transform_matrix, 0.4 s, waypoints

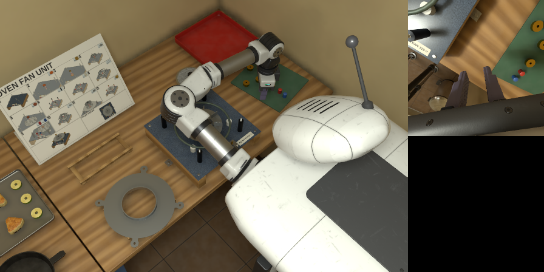R 568 -311 158, 0 0 -100, 77 -64 0, 27. Base. Camera -26 486 1311, 42 -37 -83, -66 -75 0
matrix: 0.639 0.769 -0.003 0.568 0.769 -0.639 0.002 -0.311 -0.001 -0.004 -1.000 0.158; gripper: 0.027
base: 0.000 0.000 0.000

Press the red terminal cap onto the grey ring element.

matrix: 0.930 0.367 0.001 0.600 0.367 -0.930 -0.003 -0.458 0.000 0.003 -1.000 0.085
